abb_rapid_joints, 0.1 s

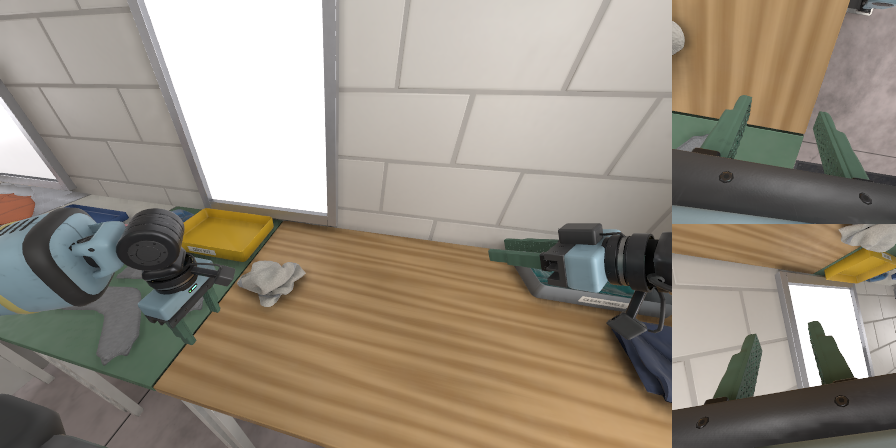R joints 132 70 -108 122 -92 29 11, 524 -212 1137, 62 61 -50, -70 71 0, 45. L joints 104 75 -85 129 89 -91 -38, 363 333 988, 0 0 -100, -100 4 0, 59. Torso joints 462. Base. Head 12 34. Camera 164 19 1398, 81 17 -56, 21 -98 0
T_ROB_R: MoveAbsJ [131.6,70.3,-108.1,121.6,-92.0,28.7,11.4], vmax, fine, tool0;
T_ROB_R: g_MoveTo 44.7;
T_ROB_L: MoveAbsJ [104.0,74.8,-84.7,129.1,88.9,-90.9,-37.9], vmax, fine, tool0;
T_ROB_L: g_MoveTo 59.1;
Set_torso [461.7];
Set_base [0.0,0.0,0.0];
Set_head [12.1,34.1];

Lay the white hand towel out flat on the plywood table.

T_ROB_L: MoveAbsJ [103.7,70.7,-84.1,121.6,87.4,-91.2,-47.9], vmax, fine, tool0;
